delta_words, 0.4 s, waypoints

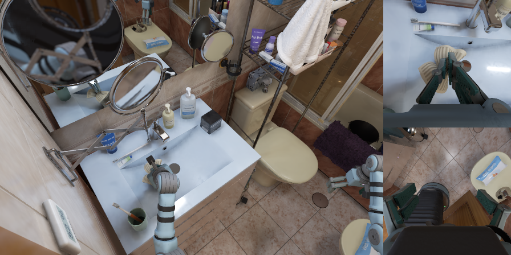R 676 948 409, 0 100 0, 99 0 -14, 120. L -126 884 463, -30 74 60, 81 -13 58, 4. Camera 1835, 2 79 61, 100 -3 0

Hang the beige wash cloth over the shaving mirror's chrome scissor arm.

R right 0 L left 22 up 107 near 16 tipaway 13 ccw 15 tipleft 6 close 4
